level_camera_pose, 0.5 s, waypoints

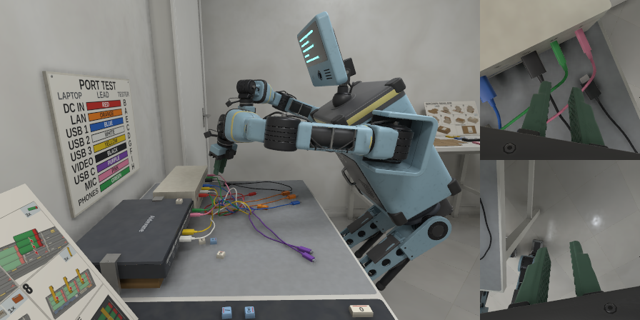R 23 191 1309, -3 100 -2, -33 0 94, 23. L -96 316 1063, -26 95 20, 63 0 78, 21. Base. Camera 398, -1 25 97, 100 3 0
R506548577497600498467500594023 L476579516474595520563500578021 B500500500

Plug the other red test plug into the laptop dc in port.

L485579509494594532598500518021
